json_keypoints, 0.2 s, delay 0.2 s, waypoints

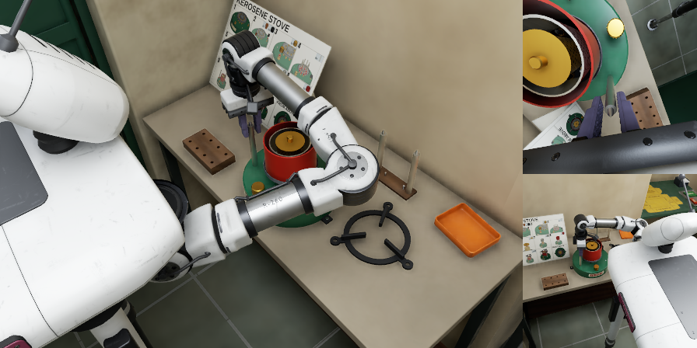R 577 231 986, 0 0 -100, -98 18 0, 22. Base. Camera 152 -546 1773, 34 59 -73, 82 -56 -8
{"arm": {"points": [576.6, 230.9, 1106.0, 597.3, 227.6, 986.0, 556.0, 235.1, 986.0]}, "base": [0.0, 0.0, 0.000]}

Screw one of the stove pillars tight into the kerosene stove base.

{"arm": {"points": [577.0, 231.3, 1105.8, 590.6, 228.8, 985.8, 563.0, 233.7, 985.9]}, "base": [0.3, -0.5, 0.000]}
